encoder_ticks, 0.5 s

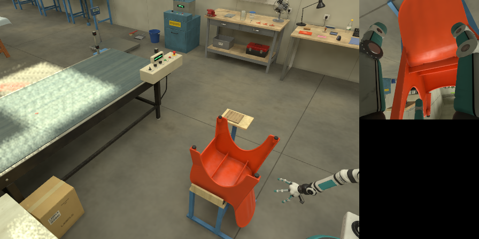R joints 14 19 136 0 -17 -26, 575 -128 190, 65 -17 -74, 75 26 61, 158, tips 0 -90 146, 86 -28 146, 53 72 147, -53 73 147, -86 -28 147. Torso joints 413. Base. Camera 610 1311 1840, 43 -65 -62, -83 -55 0
2207,2262,3590,2053,1858,1754,158,0,-90,146,86,-28,146,53,72,147,-53,73,147,-86,-28,147,413,0,0,2048

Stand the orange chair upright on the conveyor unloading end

2210,2288,3572,2055,1820,1817,151,0,-83,147,78,-25,146,48,67,147,-49,66,146,-78,-25,146,413,0,0,2048
